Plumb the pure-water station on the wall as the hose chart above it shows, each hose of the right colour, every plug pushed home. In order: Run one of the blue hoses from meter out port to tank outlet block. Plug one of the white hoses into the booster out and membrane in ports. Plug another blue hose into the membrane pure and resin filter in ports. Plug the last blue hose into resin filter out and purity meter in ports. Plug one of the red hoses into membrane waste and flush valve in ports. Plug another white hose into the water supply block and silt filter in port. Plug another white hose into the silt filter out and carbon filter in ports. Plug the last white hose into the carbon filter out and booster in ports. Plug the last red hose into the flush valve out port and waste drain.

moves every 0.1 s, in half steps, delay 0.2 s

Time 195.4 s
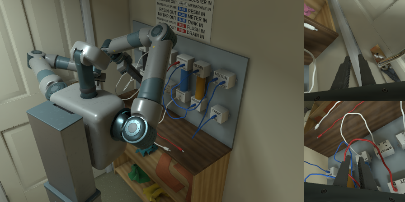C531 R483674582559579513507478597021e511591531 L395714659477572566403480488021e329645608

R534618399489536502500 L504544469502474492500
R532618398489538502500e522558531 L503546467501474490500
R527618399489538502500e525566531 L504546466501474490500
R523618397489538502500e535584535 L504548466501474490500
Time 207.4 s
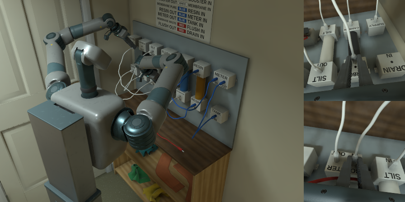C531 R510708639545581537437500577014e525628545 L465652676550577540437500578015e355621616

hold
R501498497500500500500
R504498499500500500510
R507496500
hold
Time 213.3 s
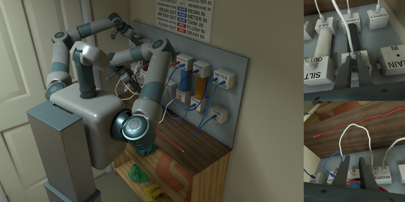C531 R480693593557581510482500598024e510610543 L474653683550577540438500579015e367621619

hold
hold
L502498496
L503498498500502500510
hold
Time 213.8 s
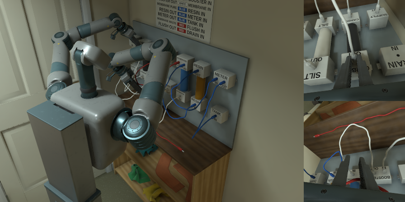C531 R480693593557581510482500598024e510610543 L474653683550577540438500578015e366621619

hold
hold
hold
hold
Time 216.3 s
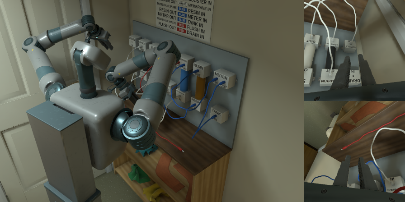C531 R485707561559580489518500598021e517613543 L424650658524576560407500537022e329626604

R532556424499530498500 L475640473498458501500e514526517
R529556424499528498500 L476640470500458500500e521526522
R528556425497528499500 L475640469500458500500
R526554426499530498500 L474640464500458500500
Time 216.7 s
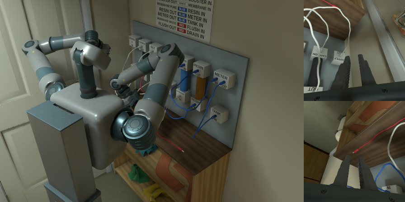C531 R490716549558579479533500594021e521618543 L419672654509577564401500514022e330631606

R524554427499530498500 L475640461498458501500
R524556427499530498500 L476640459498458501500
R522556428499528498500 L476638456500458500500e562534541
R522556431499528498500 L477638453500458500500
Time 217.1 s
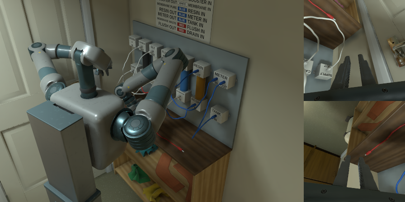C531 R494725537554578470548500588021e527624543 L415694649494577564400500490022e337636611

R520554432499528498500 L479636449500460500500
R519554433499528498500 L480636447500460500500
R517554434499528498500 L481634445500460500500
R521550441499526498500 L487628451500462500500e579562534
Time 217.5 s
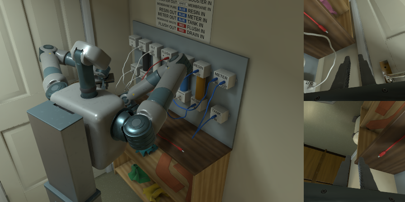C531 R498734527550578461561500579021e532631543 L412717642479576561405500468022e348643618

R527548454500524500500 L495618460498464501500
R544540483500520500500 L519594485500470500500
R560532511500516500500 L545570511499478498500
R579524541500512500500e555504467 L569544541499484498500
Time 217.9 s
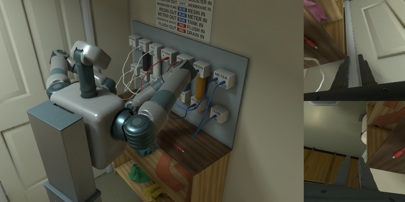C531 R502742518544577454572500570021e538638541 L410737636467576555414500449022e361653623

R592518562e560514461 L586528559499490498500
R600514573502506499500e569526455 L595516572500492500500
R602514577 L598514574500494500500
R601512575502504499500 L596510574502494499500
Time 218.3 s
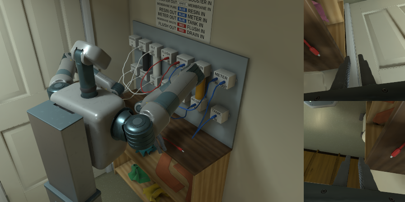C531 R514746525541577451576501565021e548640535 L420746642462576552419500441022e375656625

R593512570 L591510570501494497500
R576508558501502497500 L572508556
R556504542 L555504541
R534502523 L533502521
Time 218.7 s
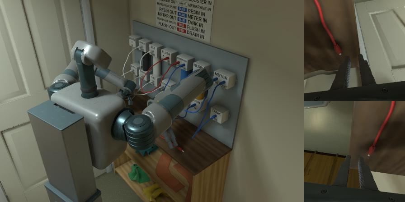C531 R529749537540577450578501562021e555643530 L435748654459576550422499438021e388658626

R518500510502500499500 L517498511
hold
hold
hold
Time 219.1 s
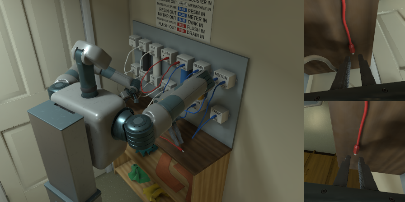C531 R535749541540576450578500562021e555643530 L441749659460577550422500437021e392658626

hold
hold
hold
R499500498
L502496499
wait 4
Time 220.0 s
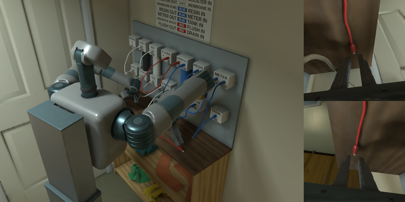C531 R535749542540577450578500562021e555644530 L441749659460577550422500438021e392658626

R501498494 L504498495
R506498487500502500500 L511498491 B502502503
R511498476 L522498483501502502500 B504505506
R516500466500504500500 L531498478 B505508508
R521500455500506500500 L541500471500504500500 B506510510
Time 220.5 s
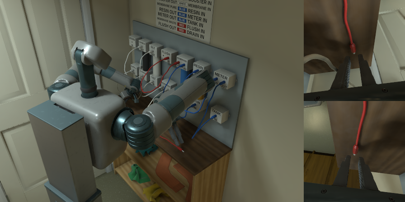C531 R535749542540577450578499562021e555643531 L441748659460577550422500437021e392659627

R524498446500506500500 L548498464500506500500 B507511512
R528498441500506500500 L555496460500506500500 B508512513
R531498437500506500500 L557496459498506501500 B508512513
R529498438500506500500 L557498459498506501500 B507511512
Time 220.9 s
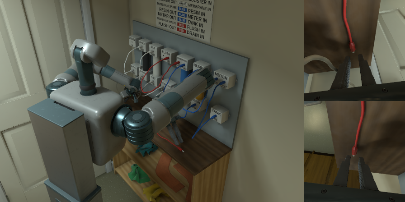C531 R534749544541577450578499563021e557642536 L439749660459576550422500437021e391659631

R528498441500508500500e534492464 L551498462500506500500e553502494 B507510511
R524498449 L546496465500506500500 B506509510
R519498459 L537496473 B505507508
R514500470498504501500 L526498481 B503505505
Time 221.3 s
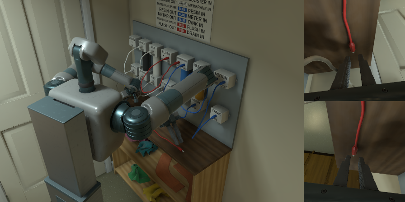C531 R535749543540577450578499563021e558641539 L440749660459577550422500437021e391660634

hold
hold
R501498494500500500500
hold
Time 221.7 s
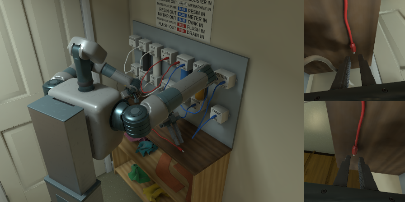C531 R535749542540577449578500562021e559641539 L441749659459577550422500437021e392660635

hold
hold
R499506498e503514501 L499506498
R499514496e506528498 L501516497
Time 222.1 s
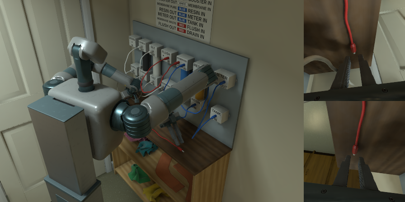C531 R535749542540577450578500562021e559641539 L441749659459577550422500437021e392660634

R499524496500498500500e509540496 L501526497
R501530497e512550492 L501532497
R501534497e512554492 L500532500
R499532498e510548493 L500532500
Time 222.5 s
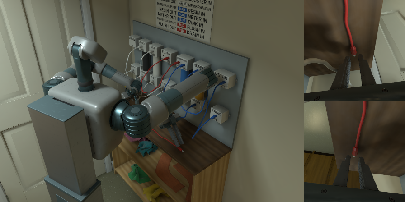C531 R535753542540577450578500563021e561645539 L441752659459577550422500437022e393662634

R499528498e510546493 L502526499e508512497
R502526496e510542493 L502524496e508516497
Re508528495
R503508498
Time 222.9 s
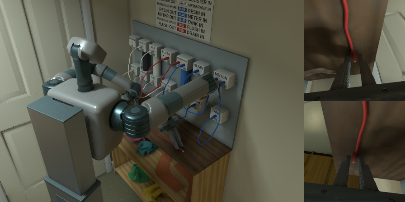C531 R535757542541576450578500563021e562653538 L441757659460577550422500437022e394665634

hold
L499500498
hold
R502500499500500500479 L499498498500500500478
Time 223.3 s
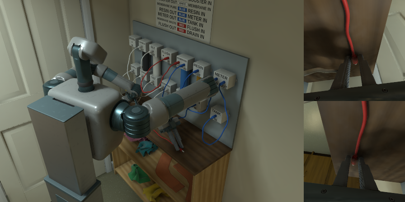C531 R535758542540576450578500563021e563655537 L441758659460577550422500437022e395666634

hold
hold
L502498499
hold
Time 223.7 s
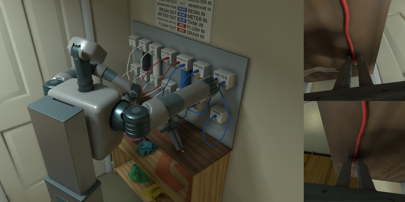C531 R535758542541576450578500563014e563655537 L441758659460577550422500437014e394665634

hold
hold
hold
L499500498
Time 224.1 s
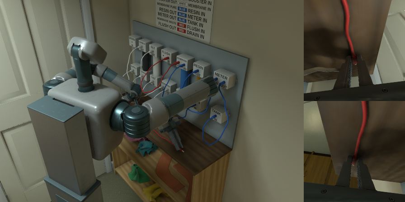C531 R535758542541576450578500563014e563655537 L441758659460577550422500437014e394666634

hold
hold
hold
R498488497 L498488497
R494474494 L493476493
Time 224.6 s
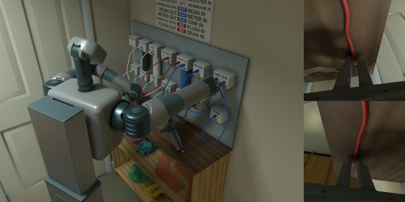C531 R535758542541576450578500563014e563655537 L441758659460577550422500437014e394666634

R482452488503496501500 L483450485501502502500
R468434480503492501500 L468430473501508502500
R450426471504482499500 L448416460502518506500
R435424466506472498500 L427410450501528509500
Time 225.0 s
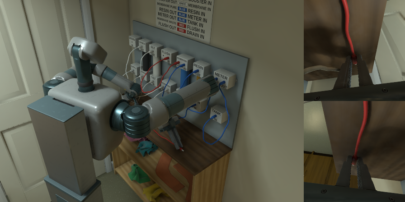C531 R534754541541577451577500564014e563650536 L440754658460577550422500438014e391662635

R424428464509464499500 L414410444500536512500
R421426470511460498500 L409408445502540513500
R427418488511458498500 L420402461502542513500
R438406511509460499500e442424540 L437392484502540513500
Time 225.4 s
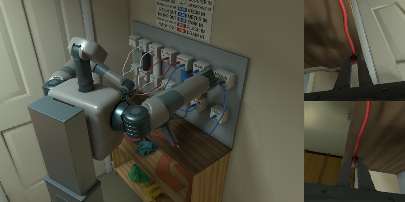C531 R524742536548579462566496575014e558643541 L429740650466575557413498451014e377651635

R456390538509462499500e448404522 L455380512502538513500
R469380558509464499500e459392503 L471370533500536512500
R474374570509466499500e469390489 L482364545500534512500
R475372576509466499500e466390481 L487362549502534511500
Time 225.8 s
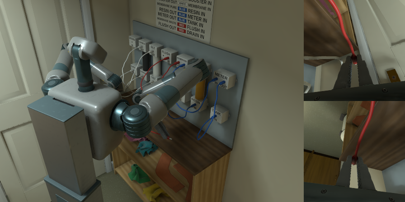C531 R514727539556580478548491587014e549629546 L419723649475572564404492472014e362638633

R474370577509466499500e466390474 L488364548502534511500
R472370578509466499500e455372465 L488366548504534509500
R469370577509466499500e456376457 L490366547504534509500
R468370576511466498500e462392456 L491366544503534508500
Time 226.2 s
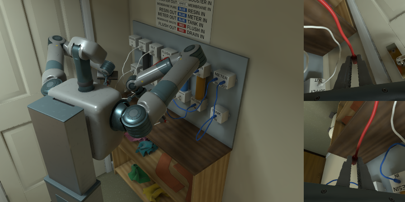C531 R510707551558581493530486594014e543610542 L417702657483571568401486490014e347626627

R465370575511468498500e473416458 L492368543503534508500
R465370575511468498500e477430460 L493370540501534509500
R462370577509468499500e478438462 L495372539502532511500
R461370576509468499500e469428456 L495372537504532509500
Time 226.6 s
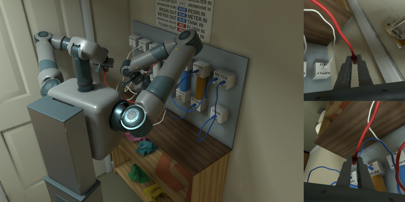C531 R504686564559580508513481597014e538594535 L415681664493570571402482509014e335620619

R457370573509468499500e460422450 L494374535504532509500
R454370573511466498500e461430454 L493376533503534508500
R456380576512466500500e473452465 L501386535503534508500
R464392583512464500500 L515400541504536509500
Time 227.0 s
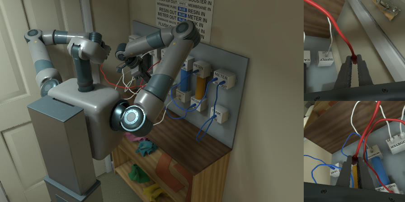C531 R498666577557580521496477597014e532582528 L414661671502569572406476526014e327616613

R480422601512462500500 L542430554502538511500
R496452619513458498500 L571462566503542512500
R510482637513454498500 L597492575503544512500
R517498644515452497500 L612512580505548511500e569500536
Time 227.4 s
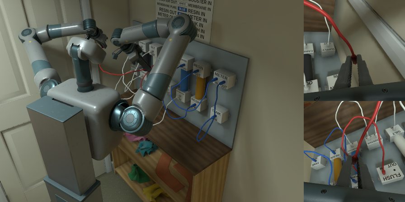C531 R492650591551578536476472593014e531580526 L417647678513570570415472544014e328613613

R520508644516452499500e553574534 L617524581505548511500e577502541
R522510636516456499500 L613528579504544509500
R527514616513464498500 L602528569503536508500
R533514591509474499500 L588526558503526505500
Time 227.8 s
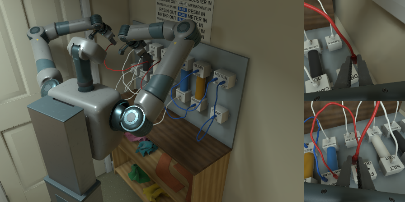C531 R494649614540575553454466582014e538590531 L434648691526570566431465564014e339613619

R532512560506484498500 L564518540
R526508536 L541510526
R517504515 L522502512
hold
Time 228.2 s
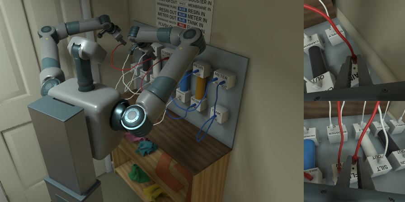C531 R499651629532572561443463573014e543597533 L447653701532571563441463572014e349614623

hold
hold
hold
R501498497501500502500
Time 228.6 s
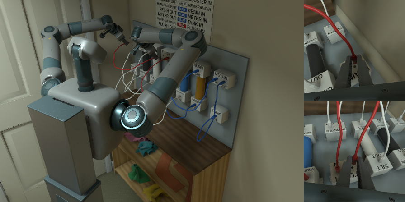C531 R501652630532571562442463572014e544597533 L449653702533570563442463572014e350614623

hold
hold
hold
L504498495
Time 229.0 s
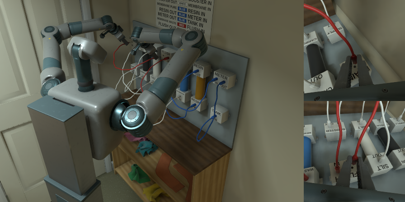C531 R501652630532571562442462572014e544598533 L449653702533571563442463572014e350614623

L507498496501502502500
L512498497
L513496498
L516496502
L518496505
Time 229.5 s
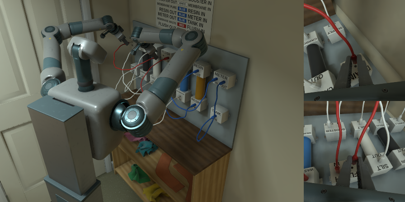C531 R501652630532571562442462572014e544598533 L450653703533571563443462573014e351614624

L517496508
L518498510
L518498510
L518498510
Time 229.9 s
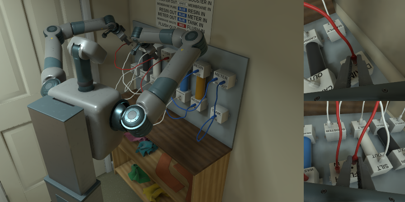C531 R501652630532571562442462572014e544598533 L453653704533571563442462572014e354614624

hold
hold
L508498502
hold
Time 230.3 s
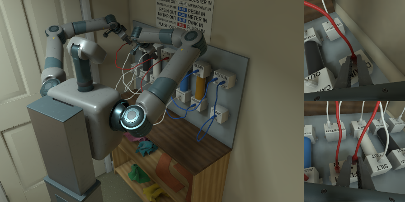C531 R500652630532571562442462572014e544598533 L454653705532571563442462573014e357614625

hold
L512498504502502496500
L519498507504504495500
L523498509506504494500
L526498511
R504502499 L528496510
